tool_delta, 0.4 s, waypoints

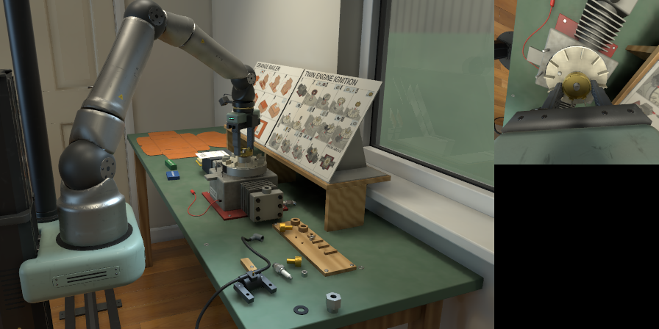R -12 362 1365, 0 100 0, 62 0 78, 54. Base. Camera 539, 0 29 96, 100 0 0

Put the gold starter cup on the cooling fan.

R500500505500500500488 B500500500
